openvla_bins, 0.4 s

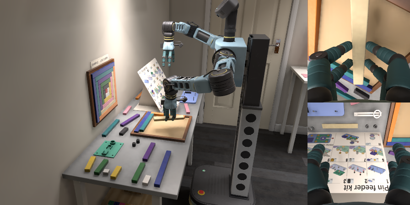R 95 -257 1583, 2 92 39, -26 38 -89, 112, tips 19 -66 131, 19 66 131, -19 66 131, -19 -66 131. L 84 78 1360, -2 79 61, 13 61 -78, 20, tips 18 18 131, 19 -18 131, -19 -18 131, -19 18 131. Base. Camera 675, -1 -92 -38

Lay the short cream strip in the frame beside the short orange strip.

128 128 128 128 128 128 255 128 128 128 128 128 128 128 128 128 128 128 128 127 107 195 141 182 150 12 128 128 128 128 128 128 128 128 128 128 128 128 128 128 128
